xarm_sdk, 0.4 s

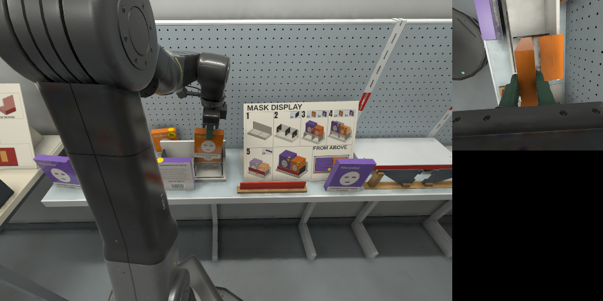R 384 -336 221, 18 2 -98, 81 -58 14, 24. Base. Head -36 42. Camera -102 -50 653, 60 -43 -67, -59 -81 0
arm.set_servo_cartesian([384.1, -335.8, 220.7, 172.0, -6.8, 55.4])
arm.set_gripper_position(183)
base.move(0.0, 0.0, 0.0)
head.move(-36.0, 42.3)

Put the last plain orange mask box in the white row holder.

arm.set_servo_cartesian([383.9, -338.0, 207.8, 172.1, -7.4, 54.9])
arm.set_gripper_position(0)
base.move(0.1, -0.1, 0.0)
